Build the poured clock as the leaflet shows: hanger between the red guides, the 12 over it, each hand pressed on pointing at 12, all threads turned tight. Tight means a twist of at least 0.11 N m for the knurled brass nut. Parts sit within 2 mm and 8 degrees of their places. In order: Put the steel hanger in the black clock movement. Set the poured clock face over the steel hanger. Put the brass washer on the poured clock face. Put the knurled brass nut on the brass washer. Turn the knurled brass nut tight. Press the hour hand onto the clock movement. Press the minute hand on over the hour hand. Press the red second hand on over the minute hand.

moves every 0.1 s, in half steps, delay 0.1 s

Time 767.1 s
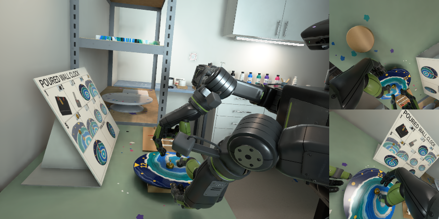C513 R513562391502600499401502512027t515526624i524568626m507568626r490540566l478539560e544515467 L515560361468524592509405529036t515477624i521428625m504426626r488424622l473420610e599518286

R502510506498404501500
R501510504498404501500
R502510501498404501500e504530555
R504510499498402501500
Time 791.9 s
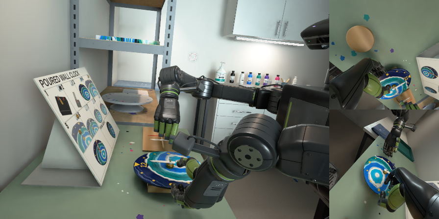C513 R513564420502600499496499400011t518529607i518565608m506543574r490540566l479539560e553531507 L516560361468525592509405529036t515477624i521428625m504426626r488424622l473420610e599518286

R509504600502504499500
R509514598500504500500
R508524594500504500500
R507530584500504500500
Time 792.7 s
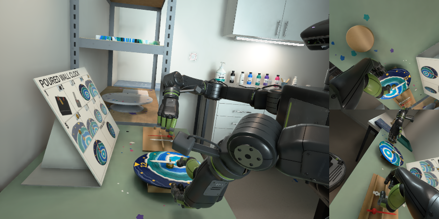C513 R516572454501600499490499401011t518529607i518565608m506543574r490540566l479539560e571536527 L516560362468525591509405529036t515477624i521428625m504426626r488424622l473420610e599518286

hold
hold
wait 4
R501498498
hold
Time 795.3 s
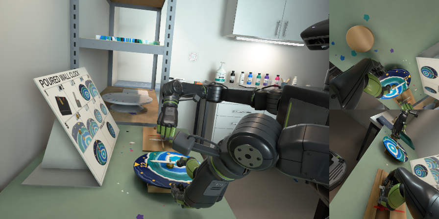C513 R516580454501600499490499401002t518533607i519558609m506543574r490540566l479539560e571539528 L515560362468525591509405529036t515477624i521428625m504426626r488424622l473420610e599518286

Rt500500499i500499499
Rt500501498i500498498r500500499l500501499
Rt501503497i501497497m500500498r500500498l500500498
Ri501496498m500500497r500500497l500500497
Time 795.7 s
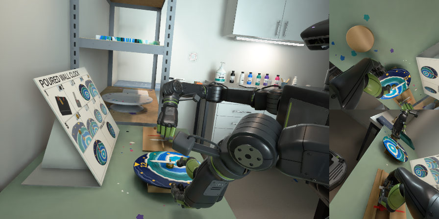C513 R516580454501600499490499401002t518533606i519556608m506543573r490540565l479539559e571539528 L515560362468525591509405529036t515477624i521428625m504426626r488424622l473420610e599518286

Rt501504498i501495498m500500497r500500497
Rt500504498i501494498m500500497r500500497l501500497
Rt500505498i501493497m500500497r500500497
Rm500500497r500500497l501501498
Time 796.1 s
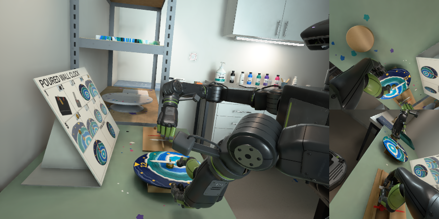C513 R516580454501600499490499401001t518534606i519556608m506543569r490540561l479539555e571538528 L515560362468525591509405529036t515477624i521428625m504426626r488424622l473420610e599518286

R502498501t500506497i501493496m500500497r500501497l500501498
R501494502
R501482502m500500497r500501498l500501498
R502466499
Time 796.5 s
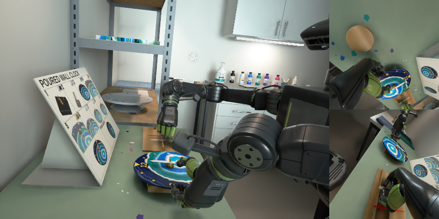C513 R516579455501600499490499401001t517534607i519556608m507543566r491541558l479540553e571538528 L515560362468525591509405529036t515477624i521428625m504426626r488424622l473420610e599518286

R504460499
R502464499t502506496m500501498r499501499l500501499
R502474501
hold
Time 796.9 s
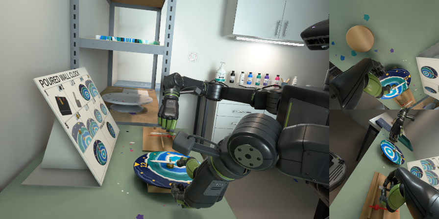C513 R516572455501600499490499401002t517534606i519556608m507544563r490542557l479541551e571536527 L516560362468525592509405529036t515477624i521428625m504426626r488424622l473420610e599518286

Rm500501499r500501499
hold
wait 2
R501494491
R500488479
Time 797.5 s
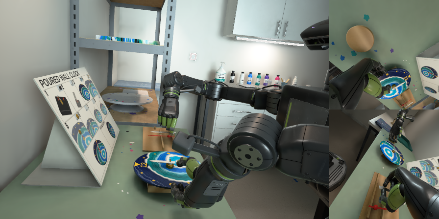C513 R516571454501600499490499401002t518534606i519556608m507545562r490542556l478542551e570536527 L515560362468525591509405529036t515477624i521428625m504426626r488424622l473420610e599518286

R498480461500502500500
R498474444e468484470
R496468426501502502500e461478462
R497468415501504502500
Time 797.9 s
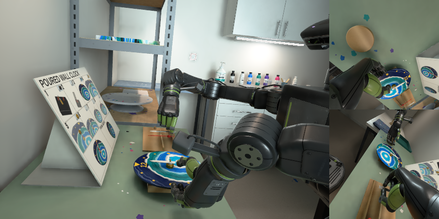C513 R515566442501600499489499401002t518534606i519556608m507545562r490542556l478542551e564533521 L515560362468525591509405529036t515477624i521428625m504426626r488424622l473420610e599517286

R497476409
R495482407500502500500
R494490406500504500500
R496496405e461488433
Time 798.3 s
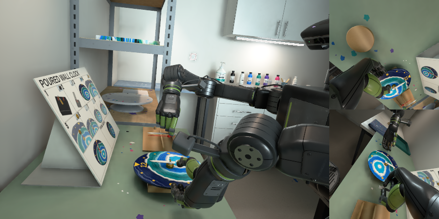C513 R514563422502600500486500401002t518534606i519556608m507545562r490542556l478542551e554530508 L515560361468525591509405529036t515477624i521428625m504426626r488424622l473420610e599518286

R496498405499502502500e464488429
R497498407499504502500e467490426
R497502413e475494432
R498504423
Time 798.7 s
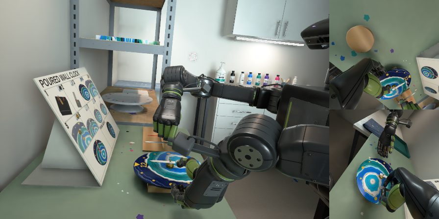C513 R512563402501600499484500401002t518534606i519556608m507545562r490542556l478542551e547528492 L515560361468524592509405529036t515477624i521428625m504426626r488424622l473420610e599518286

R499508442501502502500
R497506457499502502500
R499508475
R500506487
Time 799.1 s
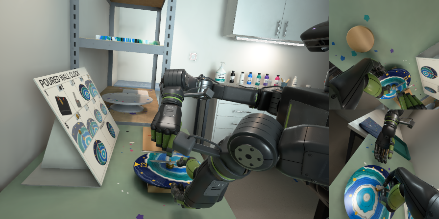C513 R512565391501600499483500401002t518534606i519556608m507545562r490542556l478542551e544528483 L515560361468524592509405529036t515477624i521428625m504426626r488424622l473420610e599519286

hold
hold
hold
hold
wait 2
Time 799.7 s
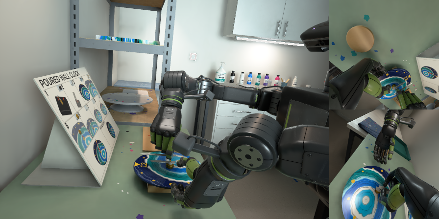C513 R512566391501600499483499401002t518534606i519556608m507545562r490542556l478542551e544529483 L515560361468524592509405529036t515477624i521428625m504426626r488424622l473420610e599519286

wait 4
R501498504
hold
hold
hold
R502500501
R502502501501502502500
R502506501
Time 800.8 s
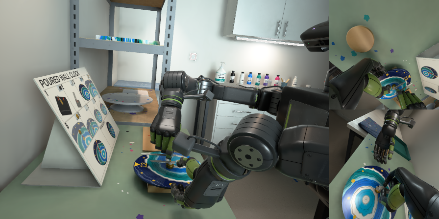C513 R512566391500600499483499401002t518534606i519556608m507545562r490542556l478542551e544529483 L515560361468524592509405529036t515477624i521428625m504426626r488424622l473420610e599519286

R501508502499502502500
R501510502
R502508501
R502506501
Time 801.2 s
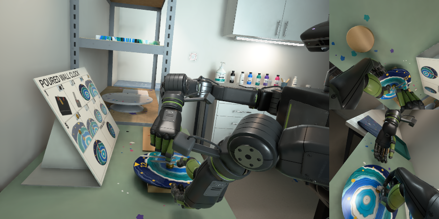C513 R512568391499600499482499402002t518534606i519556608m507545562r490542556l478542551e544530484 L515560361468524592509405529036t515477624i521428625m504426626r488424622l473420610e599519286

hold
R501500504
hold
hold
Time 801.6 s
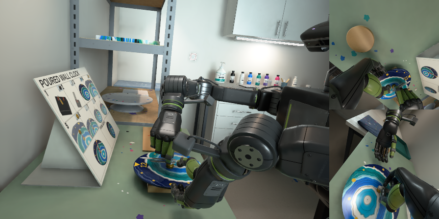C513 R512569391499600499482499402002t518534606i519556608m507545562r490542556l478542551e544530484 L516560361468524592509405529036t515477624i521428625m504426626r488424622l473420610e599519286

R501502502
R501506502
R503512503
R503518503
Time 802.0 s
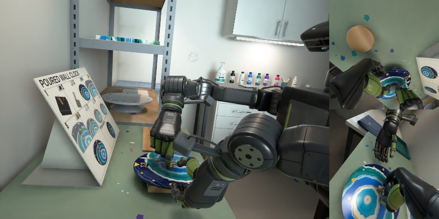C513 R512569391499600499482498402002t518534606i519556608m507545562r490542556l478542551e544531484 L516560361468524592509405529036t515477624i521428625m504426626r488424622l473420610e599519286

R502522501t500505498r500501499
R502524501
R501520502
R501514504
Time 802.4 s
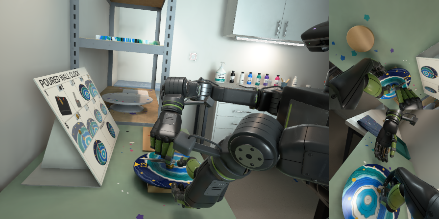C513 R512570391499600498482498402002t518534605i519557607m507545562r490543556l478542551e544531484 L516560362468524592509405529036t515477624i521428625m504426626r488424622l473420610e599519286

R501506504
R503498503
R503492503
R503490503t501506497
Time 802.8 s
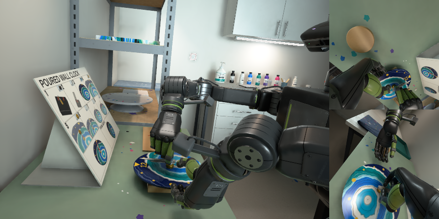C513 R512569391499600499482499402002t518534607i519556608m507545562r490543556l478542551e544531484 L515560361468524592509405529036t515477624i521428625m504426626r488424622l473420610e599519286

R503490503
hold
hold
hold
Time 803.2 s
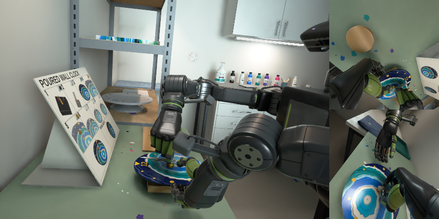C513 R512569391499600499482499402002t518534607i519556608m507545562r490543556l478542551e544530484 L516560361468525592509405529036t515477624i521428625m504426626r488424622l473420610e599519286

hold
R501498502t500504498i500496498
R501500502t500500501i500499500
Rt500498500i500502500
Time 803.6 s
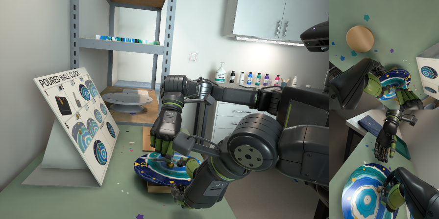C513 R512569391499600499482499402002t518534607i519556608m507545562r490543556l478542551e544531484 L515560361468524592509405529036t515477624i521428625m504426626r488424622l473420610e599519286

R502502501t500495500i499505500
Rt500493500i499509499m500499503r500499502l500499501
Rt500497500m500499506r500496503l500499504
Rr500498506l500499503
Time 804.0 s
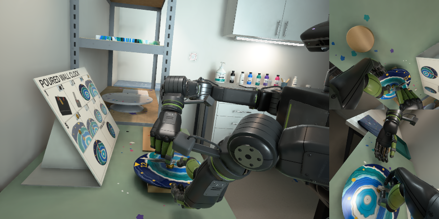C513 R512569391499600499482499402012t518528607i518564607m507544565r490541558l478541553e544531484 L515560361468524592509405529036t515477624i521428625m504426626r488424622l473420610e599519286

Rt500501499m500500506r500499504l501499505
Rm500500506
R501492504r500500502l500499504
R502486506m500500503r500500502l500500502
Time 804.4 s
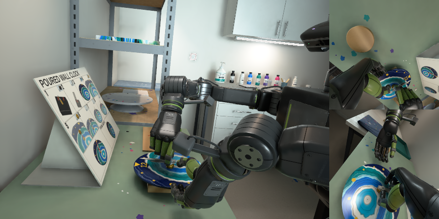C513 R512569391499600499482499402011t518529606i517566607m507544573r490540562l479539558e544531484 L515560361468524592509405529036t515477624i521428625m504426626r488424622l473420610e599519286

R501480518501498502500r500500502
R504478534500496500500r500500502l500500501
R505480557500494500500r500500502e511496543
R504486576499490498500r500500502e517498557 Le498502501
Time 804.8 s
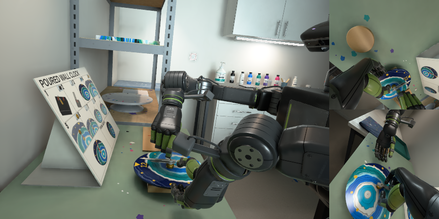C513 R512565398499600499485499401011t518529606i517566607m507544574r490540565l478539559e546530489 L516560361468524592509405529036t515477624i521428625m504426626r488424622l473420610e599518286

R503490591499488498500
R506496601499488498500
R506494603499488498500
R506498603501488498500
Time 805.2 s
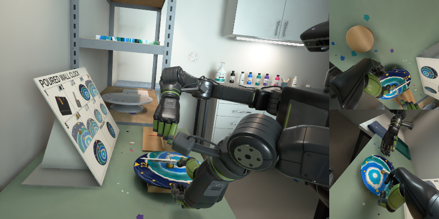C513 R513564418499600498493498400011t518529606i517566607m507544574r490540566l478539560e552532504 L516560361468525592509405529036t515477624i521428625m504426626r488424622l473420610e599519286

R504498601501488498500e533508559
R504498601501488498500e536504556
R506504601501488498500e536504550
R504510597499488498500
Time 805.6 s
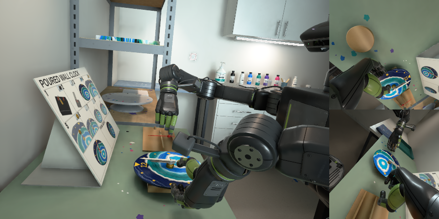C513 R513564440500600499502499400011t518529606i517566607m507544574r490540566l478539560e560533517 L516560361468525592509405529036t515477624i521428625m504426626r488424622l473420610e599519286

R504516595499490498500
R505524591502490499500
R503528579502490499500
R503526564499492498500
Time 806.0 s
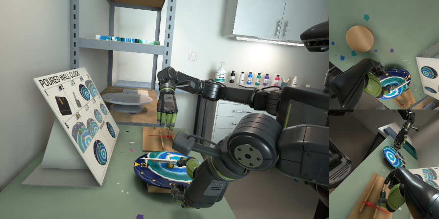C513 R514569459501600499510499400011t518529606i517566607m507544574r490540566l478539560e567536525 L516560362468525591509405529036t515477624i521428625m504426626r488424622l473420610e599519286

R503518545499494498500
R502512529
R502504512
hold
